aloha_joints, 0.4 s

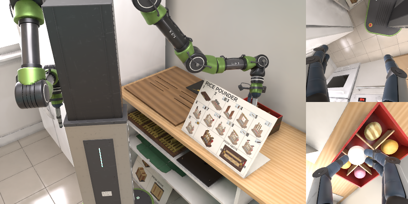R joints 82 30 57 -37 -102 -71, 92 -756 128, 1 1 -100, 97 -25 1, 35, tips 0 -28 145, 12 25 146, -12 25 147. L joints 3 -49 131 0 -108 0, 145 223 124, 25 1 -97, -97 -5 -25, 126, tips 0 75 145, 12 -74 147, -12 -74 147. Torso joints 836. Base. Camera -1080 -183 987, 83 -5 -56, -7 -100 -2
[0.059, -0.847, 2.280, -0.002, -1.880, -0.007, 1.00, 0.000, 0.075, 0.145, 0.012, -0.074, 0.147, -0.012, -0.074, 0.147, 1.430, 0.520, 0.990, -0.643, -1.774, -1.232, 0.28, 0.000, -0.028, 0.145, 0.012, 0.025, 0.146, -0.012, 0.025, 0.147, 0.836, 0.000, 0.000, 0.000]

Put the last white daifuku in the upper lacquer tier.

[0.059, -0.847, 2.280, -0.003, -1.880, -0.007, 1.00, 0.000, 0.075, 0.145, 0.012, -0.074, 0.147, -0.012, -0.074, 0.147, 1.429, 0.547, 0.866, -0.631, -1.702, -1.166, 0.16, 0.000, -0.022, 0.143, 0.012, 0.020, 0.145, -0.012, 0.019, 0.145, 0.836, 0.000, 0.000, 0.000]
